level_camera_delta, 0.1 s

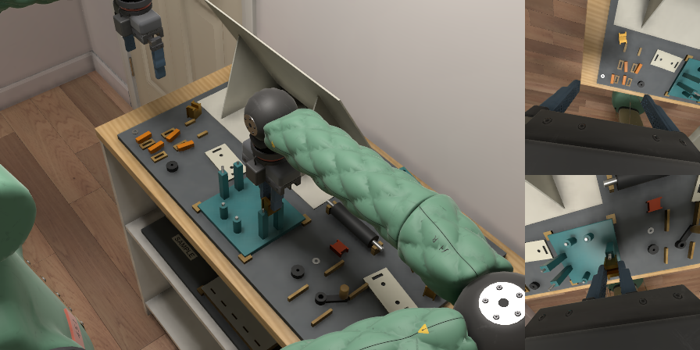R 8 909 793, 0 100 1, 61 0 -79, 21. L -252 813 1099, 0 100 0, 62 0 -79, 110. Camera 1033, -1 73 68, 100 1 0

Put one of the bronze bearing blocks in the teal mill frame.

R500500500499500500479 L500500500
